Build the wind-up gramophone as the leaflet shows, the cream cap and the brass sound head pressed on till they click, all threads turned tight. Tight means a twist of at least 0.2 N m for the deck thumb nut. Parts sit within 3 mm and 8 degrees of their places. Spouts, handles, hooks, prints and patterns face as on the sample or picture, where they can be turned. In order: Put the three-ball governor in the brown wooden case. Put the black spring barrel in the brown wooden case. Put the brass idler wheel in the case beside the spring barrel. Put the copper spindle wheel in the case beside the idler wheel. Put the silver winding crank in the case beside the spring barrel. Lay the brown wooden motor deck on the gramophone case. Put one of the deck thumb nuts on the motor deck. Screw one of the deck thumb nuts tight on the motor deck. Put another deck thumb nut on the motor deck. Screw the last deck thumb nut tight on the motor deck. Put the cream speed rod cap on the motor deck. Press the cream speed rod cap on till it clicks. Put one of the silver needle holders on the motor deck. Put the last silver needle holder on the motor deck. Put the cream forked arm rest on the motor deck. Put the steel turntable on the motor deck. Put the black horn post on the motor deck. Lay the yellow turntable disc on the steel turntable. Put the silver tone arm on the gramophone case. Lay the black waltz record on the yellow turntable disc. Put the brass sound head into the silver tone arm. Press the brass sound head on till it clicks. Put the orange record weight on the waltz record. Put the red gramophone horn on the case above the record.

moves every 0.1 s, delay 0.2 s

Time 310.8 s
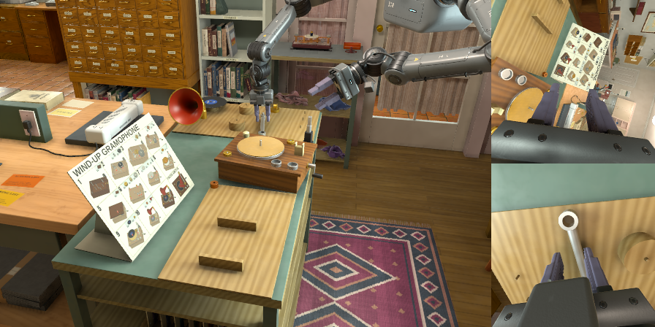C529 R521684675505600500401505512035e557569718 L553615553415547476453412495043e662569505

R499500500
hold
hold
hold
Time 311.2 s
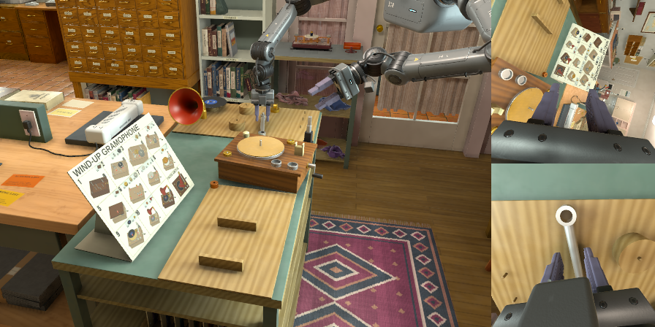C529 R520684677500600500400500506035e558568721 L553615553415547476453412495043e662569505

R500504500
R500510499
R501517499
R501521498
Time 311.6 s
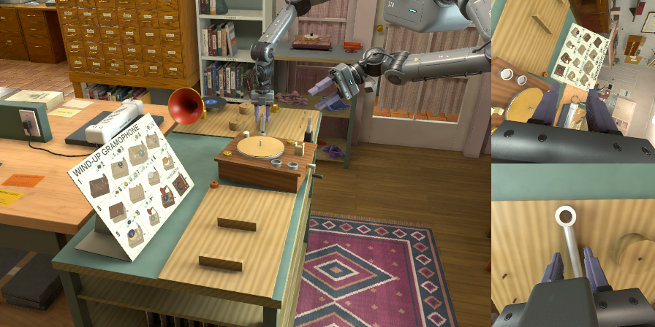C529 R520685677500600500400500506035e558568720 L553615553415547476453412495043e662569505

R501520499
R500516499
R499510501
R500506501
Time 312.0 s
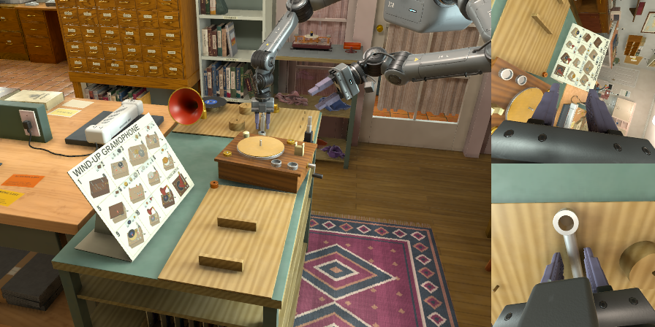C529 R520694676501600500400501506035e559574716 L553615553415547476453412495043e662569505

R500503500
hold
hold
R500500500500500500465
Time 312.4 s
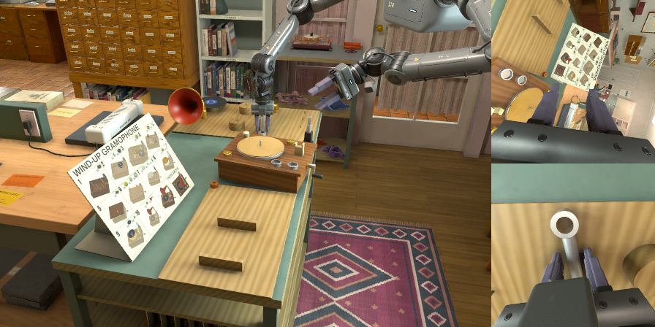C529 R520696676500600500400500506035e560576714 L553615553415547476453412495043e662569505

hold
hold
hold
hold
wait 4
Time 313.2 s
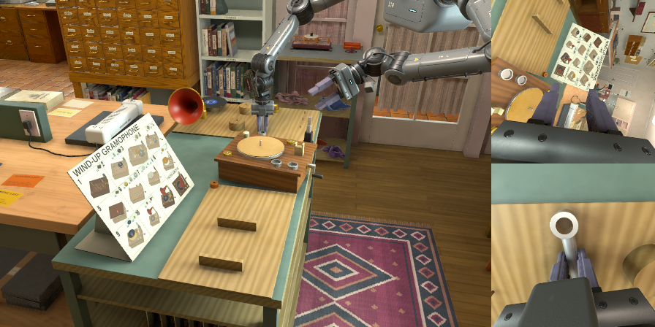C529 R520696676500600500400500506018e560576714 L553615553415547476453412495043e662569505

hold
R500495500
R500490500
R501483497500496500500
R504478492501491500500
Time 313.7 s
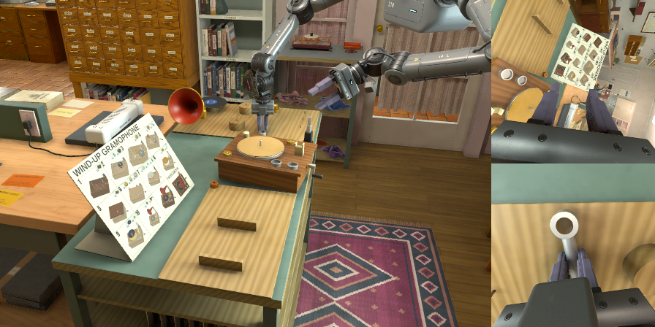C529 R520695676500600500400500506017e560576714 L553615553415547476453412495043e662569505

R508476483501482500500
R511477475500473500500
R514478470500468499500
R516478469500465499500e492479484
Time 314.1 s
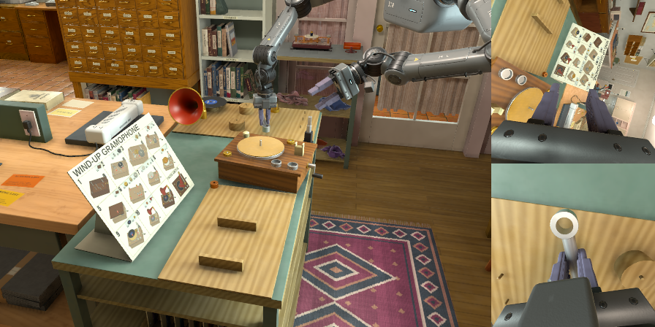C529 R523686671500600500401500486017e558570717 L553615553415547476453412495043e662569505

R516477469500464500500e492478483
R515477469500465500500e493480481
R515478468500465500500e495481480
R515477468500465500500e495480476
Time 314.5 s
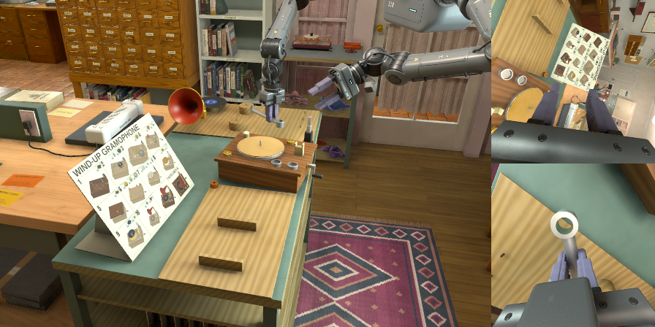C529 R530676657500600500422500437017e554561711 L553615553415547476453412495043e662568505

R515477468500465500500
R516478468500465500500
R516478468500465500500
R515478468500465500500
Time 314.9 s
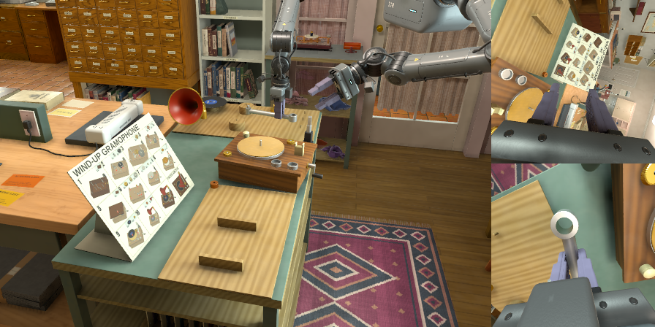C529 R537666643500600500466500406017e552552701 L553615553415547476453412495043e662569505

R515477468500465500500
R516477468500465500500
R516478468500465500500e505477471
R515480469500465500500e509478468
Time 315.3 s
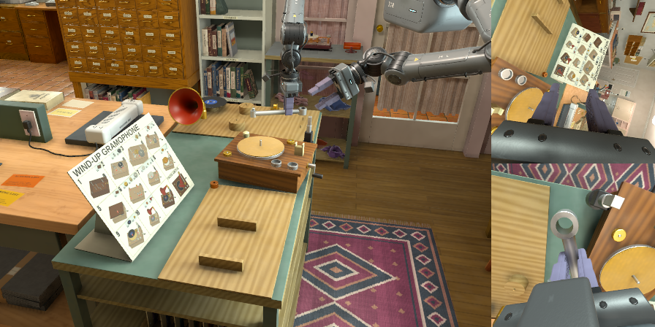C529 R544656629500600500519500402017e553544690 L553615553415547476453412495043e662569505

R515483469500465500500
R515487468500465500500
R514494469500466500500
R514501472500468500500e511504474
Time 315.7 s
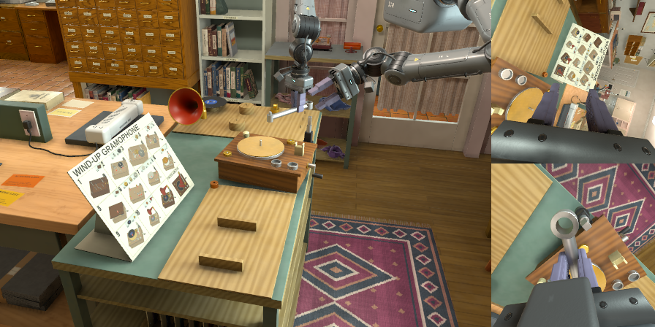C529 R551648616500600500567500426017e556535677 L553615553415547476453412495043e662569505

R511504479499476500500e507509484
R507505486499485500500e504510491
R503504493500493500500e502508495
R501501498500498500500
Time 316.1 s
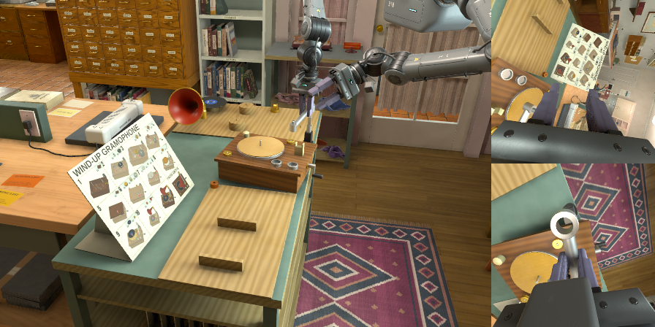C529 R556649605500600500591500459017e561535666 L553615553415547476453412495043e662568505

hold
hold
R500502500
R500506500500499501500
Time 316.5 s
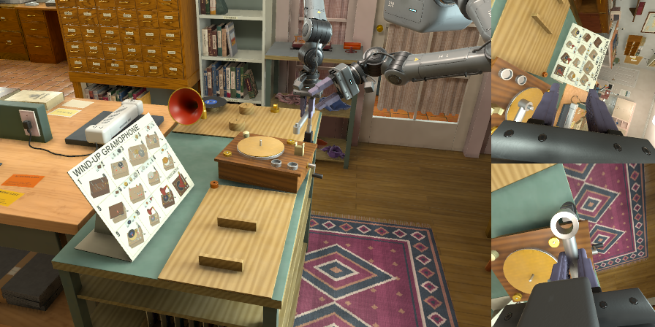C529 R557649604500600501593500463017e561537665 L553615553415547476453412495043e662568505

R500509500500499502500
R500510500
R500509500500500501500
R500507500e500508500
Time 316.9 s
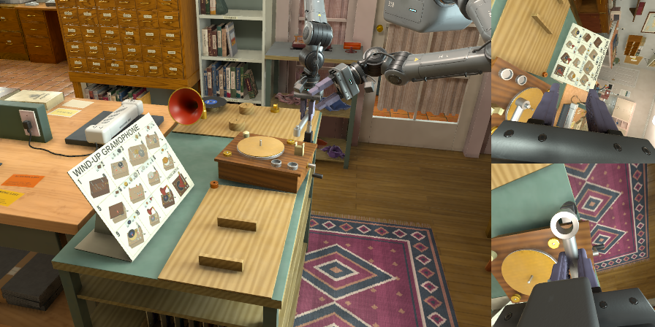C529 R557652604499600501593501464017e562539664 L553615553415547476453412495043e662568505

R500504500e499508503
R499502501e498507504
Re498505502
hold
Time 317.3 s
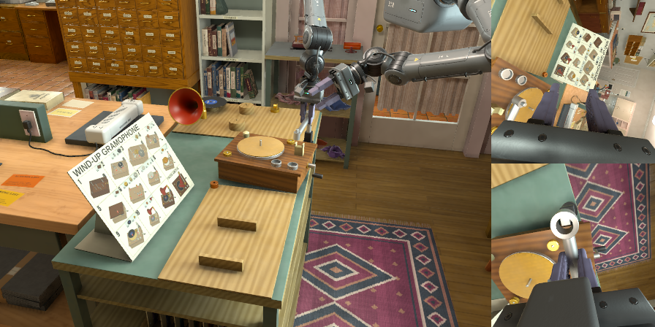C529 R557655604498600501593502464017e562542664 L553615553415547476453412495043e662569505

hold
hold
R500504499
R500509499
R500514500
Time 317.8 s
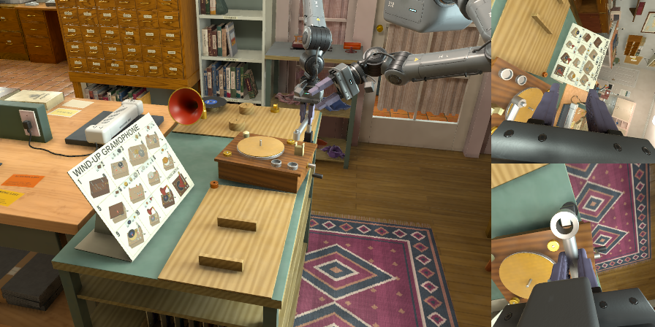C529 R556655604498600501593502464017e561543664 L553615553415547476453412495043e662568505

R500516500e502514499
R500514500e501515500
R500510500e500515502
R500506500e500509502
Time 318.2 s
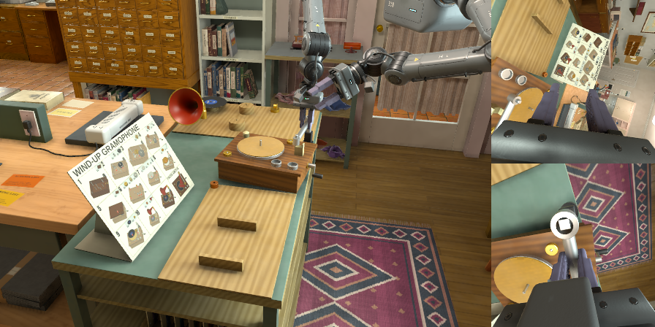C529 R556661604498600501593502464017e562548663 L553615553415547476453412495043e662568505

R500504500
hold
hold
hold
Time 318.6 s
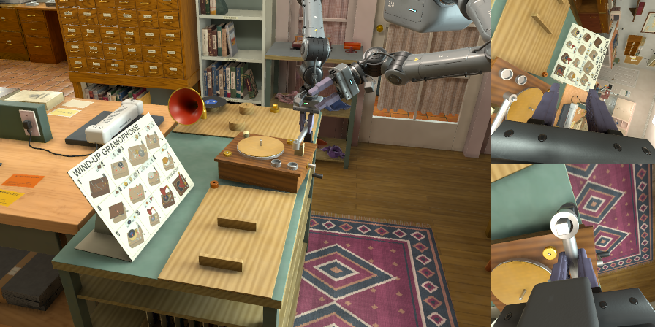C529 R557664604498600501593502464017e563552664 L553615553415547476453412495043e662568505

R500503500
R500506500
R500509500
R499510500
R499508500
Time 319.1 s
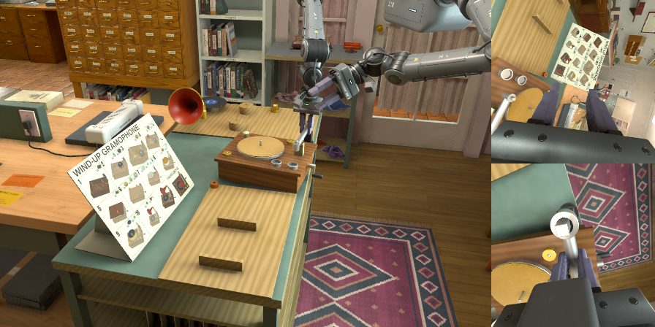C529 R557665604498600501593502464017e563553663 L553615553415547476453412495043e662568505

R500504500
hold
R501502501
hold
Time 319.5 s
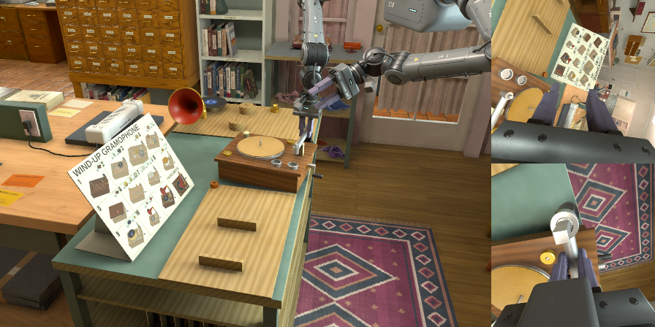C529 R556668603498600500593502464017e563555663 L553615553415547476453412495043e662568505

hold
R501502501502500499513
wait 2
R501502500501500500500
hold
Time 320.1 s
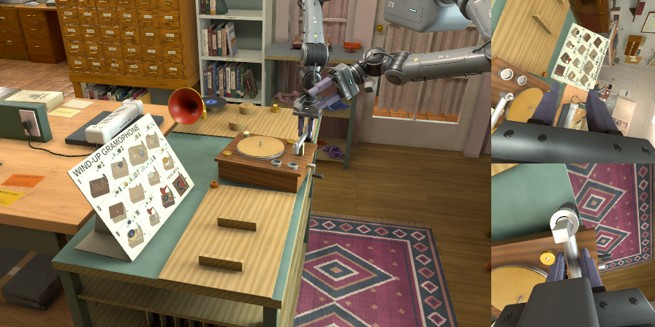C529 R556669604498600500593502464030e563555663 L553615553415547476453412495043e662568505

hold
R500497500
R500493500
R499487500
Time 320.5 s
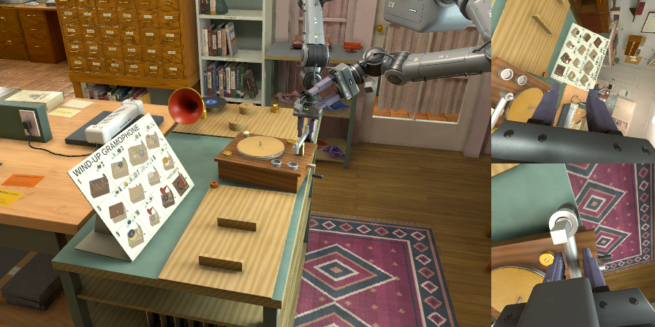C529 R557669604498600501593502464030e564556663 L553615553415547476453412495043e662568505

R500480501
R498475503500502499500
R497474507499504498500
R493475516498509496500
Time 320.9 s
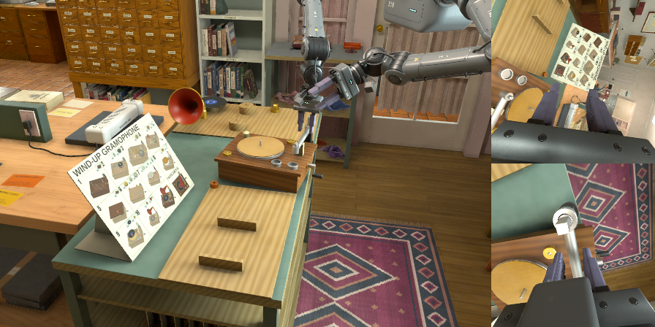C529 R557662604498600500593502464030e562552664 L553615553415547476453412495043e662568505

R488478528497516494500
R484485537495522492500
R481493542494525490500
R480500544493526490540
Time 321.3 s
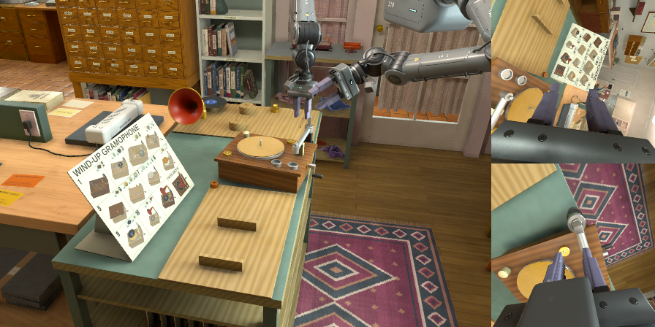C529 R552652613504600496585494447030e556545676 L553615552415547476453412495043e662568505

R480505543491526492540
R480508542491526493540
R479509541491525494540e507511560
R478508540490525495537e512510559
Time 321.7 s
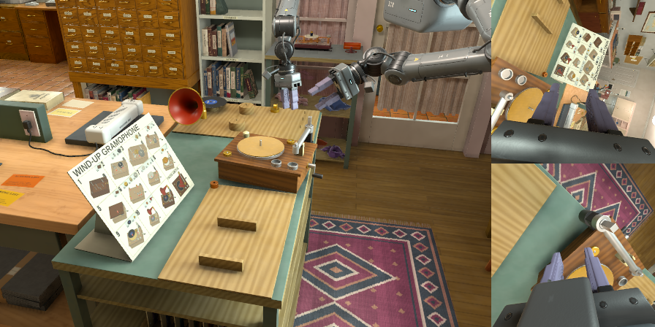C529 R544652632513597481556477421043e552549705 L553615553415547476453412495043e662568505

R478508540489525496500e517512558
R478508540489525498500e522512556
R477509541489525499500e524511551
R477508541489525499500
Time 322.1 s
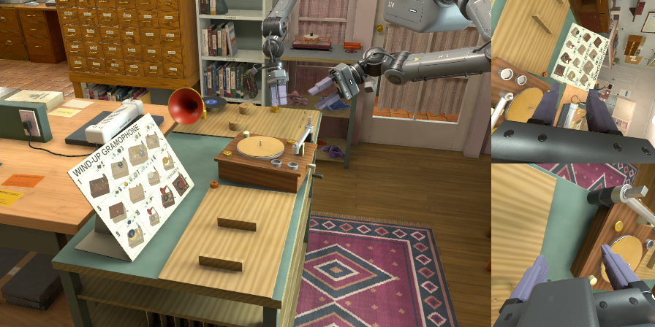C529 R534656649509592461521460411087e557554731 L553615553415547476453412495043e662568505

R476508542489525500500
R475508542489525502500
R475508542489525503500
R475507542489525504500
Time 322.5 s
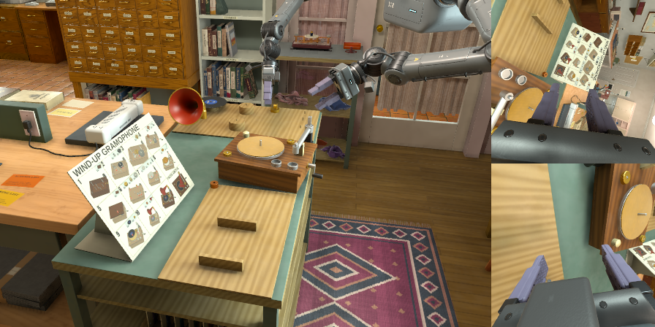C529 R523659667491584447487446417087e568558751 L553615553415547476453412495043e662569505

R475507543490525505500
R475507544490525506500
R474507545491525507500
R474507546492525507500e515508509
